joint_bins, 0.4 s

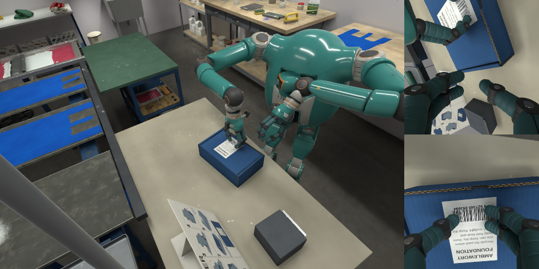R joints 88 48 -66 96 87 -92 -10, 483 -111 94, 1 1 -100, 24 97 1, 33, tips 0 -25 145, 12 25 146, -12 25 146. L joints 99 53 -76 130 52 -75 64, 465 24 172, 62 -26 -74, -52 57 -64, 20, tips 0 19 146, 12 -18 147, -12 -18 147. Torso joints 471. Base. Camera 1079 252 817, -53 -49 -69, -61 79 -9

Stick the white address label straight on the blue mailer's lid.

127 129 129 134 128 128 132 74 128 127 128 128 128 128 128 128 128 128 128 128 128 128 128 128 40 128 128 128 128 128 128 128 128 128 128 128 128 128
